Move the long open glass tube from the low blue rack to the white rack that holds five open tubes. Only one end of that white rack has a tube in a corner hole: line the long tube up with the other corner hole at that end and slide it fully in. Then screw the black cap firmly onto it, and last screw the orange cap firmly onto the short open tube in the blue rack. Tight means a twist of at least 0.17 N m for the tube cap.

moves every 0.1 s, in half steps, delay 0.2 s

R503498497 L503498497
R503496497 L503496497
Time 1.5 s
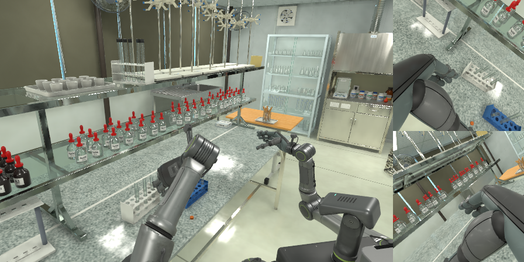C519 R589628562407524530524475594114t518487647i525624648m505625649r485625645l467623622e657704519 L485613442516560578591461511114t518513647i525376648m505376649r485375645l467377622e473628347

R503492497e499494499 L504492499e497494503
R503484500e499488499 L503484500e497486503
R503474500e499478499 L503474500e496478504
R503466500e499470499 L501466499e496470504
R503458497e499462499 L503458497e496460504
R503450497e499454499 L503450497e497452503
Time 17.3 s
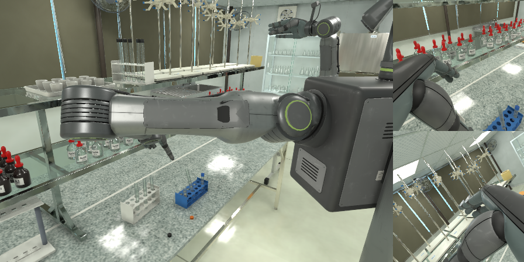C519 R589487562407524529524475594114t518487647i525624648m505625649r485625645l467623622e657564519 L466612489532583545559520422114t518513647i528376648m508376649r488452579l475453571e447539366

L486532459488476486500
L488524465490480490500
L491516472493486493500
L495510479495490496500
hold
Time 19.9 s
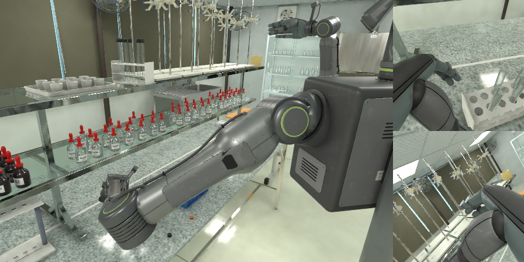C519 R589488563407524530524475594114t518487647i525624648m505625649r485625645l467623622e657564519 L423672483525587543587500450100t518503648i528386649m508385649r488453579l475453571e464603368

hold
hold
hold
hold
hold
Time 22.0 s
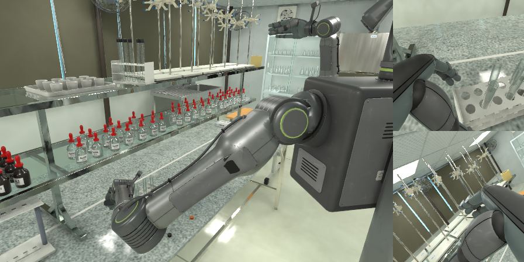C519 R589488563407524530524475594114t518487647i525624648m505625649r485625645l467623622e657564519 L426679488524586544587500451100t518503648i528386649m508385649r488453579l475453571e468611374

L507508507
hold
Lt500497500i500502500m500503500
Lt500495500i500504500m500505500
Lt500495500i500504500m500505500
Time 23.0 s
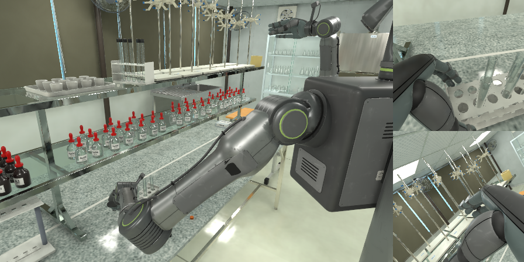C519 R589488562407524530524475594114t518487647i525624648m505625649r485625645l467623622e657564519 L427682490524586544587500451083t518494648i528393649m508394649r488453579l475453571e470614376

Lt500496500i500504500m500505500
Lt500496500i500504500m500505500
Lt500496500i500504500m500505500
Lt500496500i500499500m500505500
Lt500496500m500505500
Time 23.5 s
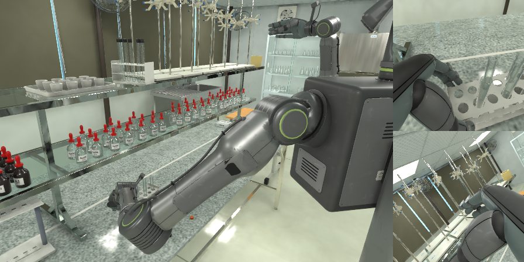C519 R589488562407524530524475594114t518487647i525624648m505625649r485625645l467623622e657564519 L427682490524586544587500451070t518488648i528399649m507402649r488453579l475453571e470614376

Lt500501500m500505500
Lt500499500i500501500m500501500
Lt500493500i500504500m500502499r500499498l500500499
Lt501487499i500506500m500504499r500500496l501500497
Lt501486499i500506500m500505499
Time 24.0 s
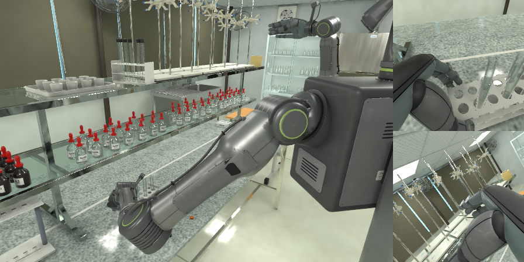C519 R589488562407524530524475594114t518487647i525624648m505625649r485625645l467623622e657564519 L427682490524586544587500451066t518486648i528399649m507406649r488452578l474453570e470614376

Lt501486499i500507500m500507499r500500496l501499497
Li499509500m500507499r500500497l501499497
Lr500500497l501499497
Lr500499497l500499497
hold
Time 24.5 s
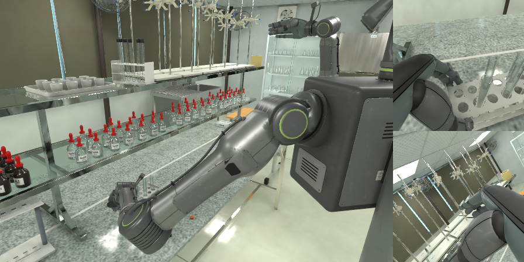C519 R589488562407524530524475594114t518487647i525624648m505625649r485625645l467623622e657564519 L427682490524586544587500451062t518484648i528399649m507408649r488452572l475452565e470614376

Lr500499497l500500497
hold
L502496499500504500500r500499497l500499498
L500496503500514500500
L496496505498526501500
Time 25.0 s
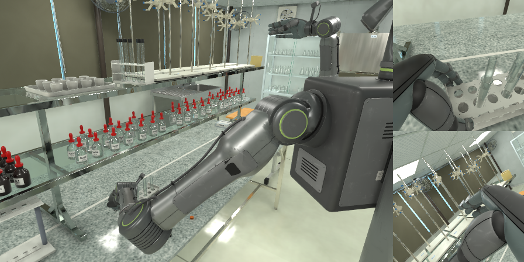C519 R589488562407524530524475594114t518487647i525624648m505625649r485625645l467623622e657564519 L427682490524586544587500451062t518484648i528399649m507409649r488451568l474452562e470614376

L497496509498534501500t501486498r499498499l500499499
L495496511498536501500
L496494512500536500500
L498494511500532500500t500492500i500505500m500502500
L500492507501524502500t500499500i500501500m500501500r500501500
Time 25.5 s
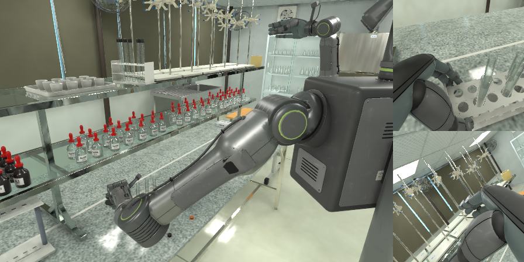C519 R589488562407524530524475594114t518487647i525624648m505625649r485625645l467623622e657564519 L426682491533587537576499435061t518483648i528399649m507409649r488449567l474450560e468612381

Lt500501500i500499500m500499500
Lt500501500m500499500
Lm500499500
L503496498500500500500t500501500i500499500m500498500
Lt500504500i500496500m500495500
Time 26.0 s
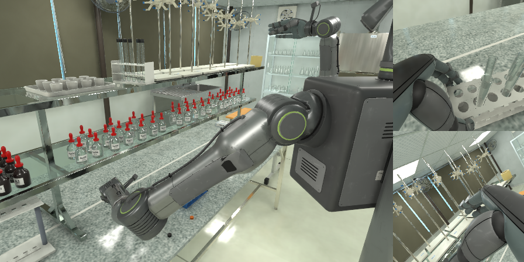C519 R589488562407524530524475594114t518487647i525624648m505625649r485625645l467623622e657564519 L426682492536587534569500427066t518486648i528397649m507408649r488450567l474450560e467611384

Lt500509500i500491500m500487500r500501502l501502503
Lt500511500i500490500m500482499r500502507l500502503
Lt500511500i500490500m500485500r500500506l501502506
Lt500510500i500492500m500490500r500501504l501501504
Lm500496500r500500502
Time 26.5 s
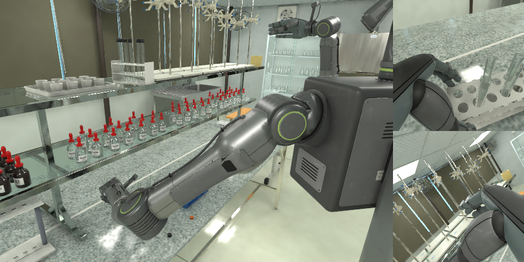C519 R589488562407524530524475594114t518487647i525624648m505625649r485625645l467623622e657564519 L426682492536587534569500427093t518497648i528385650m507389649r488452572l474452564e467611384

Li500499500r500500502l500500502
Li500502500r500500502l500500502
Li500503500r500500502l500500502
Lr500500502l500500502
Li500502500r500500502
Li500502500r500500502l501500501
Ll501501501
hold
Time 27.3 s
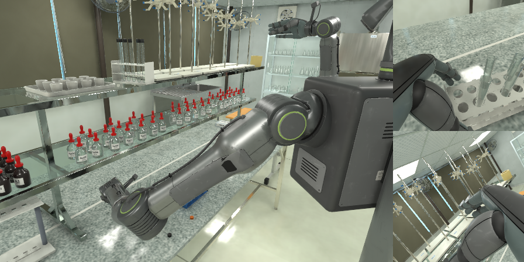C519 R589488562407524530524475594114t518487647i525624648m505625649r485625645l467623622e657564519 L426682492536587534569500427101t518504648i528385650m507385649r488452578l475454571e467611384

hold
L490474485
L479450473t500499500m500502500
L476428466t500495500i500504500m500506500
L484418467t500492500i500507500m500509501
L510408476496500501500t499490500i500509500m500510501
L535398490491498501500t499490500i500510500m500510500
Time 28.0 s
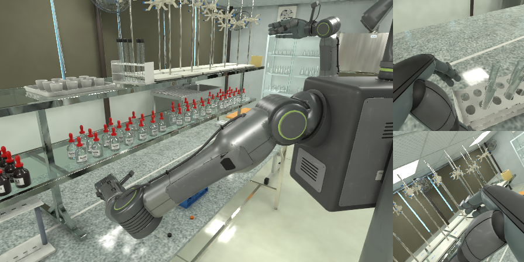C519 R589488562407524529524475594114t518487647i525624648m505625649r485625645l467623622e657564519 L423673488536587534569500427091t518499648i528389650m507391649r488452578l475454571e463605379

L559392505488498504500t500490500i500510500m500510500
L575392516486498505500t500490500i500510500m500511500
L585404528485498506500t500491500i500510500m500511500
L592418541483498504500t500491500i500510500m500511500
L598438556483498504500t500491500i500510500m500506500
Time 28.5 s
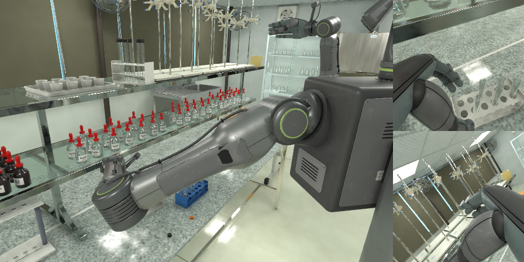C519 R589488562407524530524475594114t518487647i525624648m505625649r485625645l467623622e658564519 L432654489533590528570497429059t518483648i528406650m507408650r488452578l475454571e456591372

L601454568485498503500t500490500m500506500
L607466577486498505500t500497500i500506500
L610472582486498505500t500496500
L611476583485498506500t500497499i500504499m500502499
L613476585485498506500t500498500i500500499m501500500
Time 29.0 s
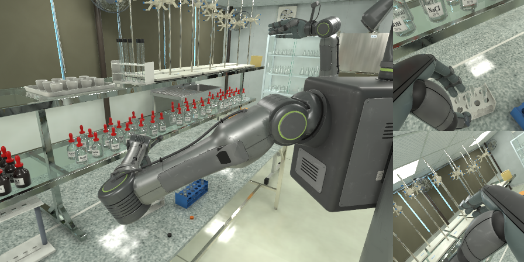C519 R589488563407524530524475594114t518487647i525624648m505625649r485625645l467623622e657564519 L452645501530594519571492431038t518473648i528417650m507418649r488452578l475454571e459599385

L611478586485498506500t500499500
L611478583485498506500i500499500
L607484577486498505500
L601492568486498505500
L594502559488500504500
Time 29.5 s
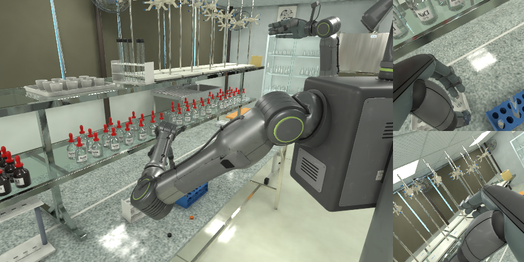C519 R589488563407524530524475594114t518487647i525624648m505625649r485625645l467623622e657564519 L475642518525596510573487433035t518471648i528418649m508418649r488452578l475454571e474617411

L584508547490500502500
L561508531491500501500
hold
hold
hold
